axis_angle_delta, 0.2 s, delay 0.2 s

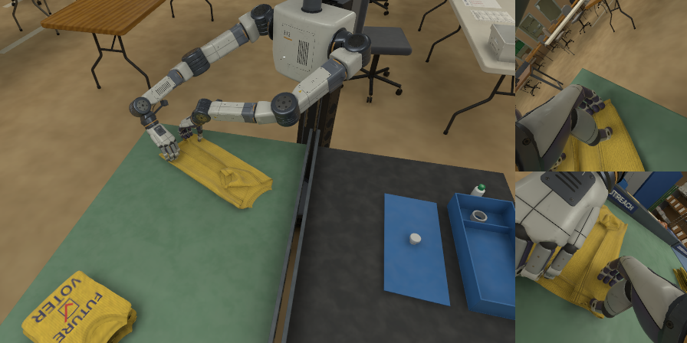R 648 -238 822, -1 2 -100, -5 100 2, 41, tips 15 19 124, 21 74 125, 4 75 125, -13 75 122, -28 77 109. L 510 -246 822, 0 -2 -100, -6 100 -2, 40, tips 15 -19 124, 21 -75 126, 4 -74 125, -13 -75 122, -27 -77 109. Camera 1187 727 1769, -52 -46 -71, -66 75 0

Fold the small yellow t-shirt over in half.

right position: 0.0 0.0 -0.8; rotation: -0.41 -0.89 0.22 0.1; gripper: 4.1; thumb: 0.0 0.0 0.1; index: 0.0 0.1 0.1; middle: 0.0 0.0 0.1; ring: 0.0 0.0 0.0; little: 0.0 0.0 0.0
left position: 0.0 0.0 -0.7; gripper: 4.1; thumb: 0.0 0.0 0.0; index: 0.0 0.0 0.0; middle: 0.0 0.0 0.0; ring: 0.0 0.0 0.0; little: 0.0 0.0 0.0
